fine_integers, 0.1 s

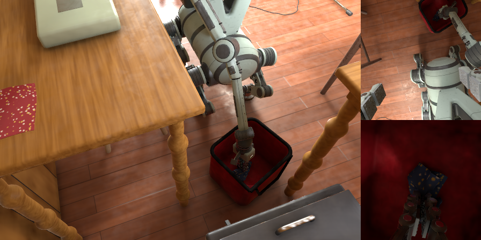R 600 -102 58, 16 5 -99, -92 -35 -17, 2. L 403 108 807, 0 0 -100, 0 -100 0, 116. Camera 1061 -516 1276, -55 16 -82, 33 94 -4
59952,-10195,5765,-24714,17093,-1575,198,40308,10751,80680,31414,15,1,11600

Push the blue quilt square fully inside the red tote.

61851,-10319,4865,-24112,16615,-3071,0,40309,10749,80674,31417,14,-3,11600
